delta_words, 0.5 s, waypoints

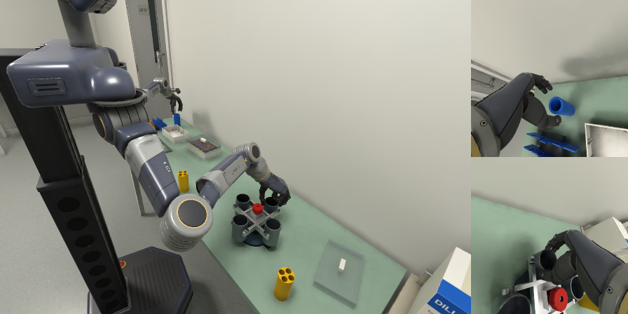R 162 545 610, 0 100 -2, 99 1 10, 44, tips 15 15 124, 24 74 125, 6 75 126, -10 43 56, -22 42 51. L -381 539 1493, 0 100 0, -37 0 -93, 62, tips 15 -9 124, 24 -85 125, 6 -86 125, -10 -40 66, -21 -39 60. Base. Camera 657, 3 51 86, 100 -5 0

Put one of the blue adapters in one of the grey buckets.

R up 1 close 15t501521496i499491498m500490497r499500500l500500500 L left 2 down 15 near 1 close 1t500500500i500500500m500499500r500499500l500500500 B500500500
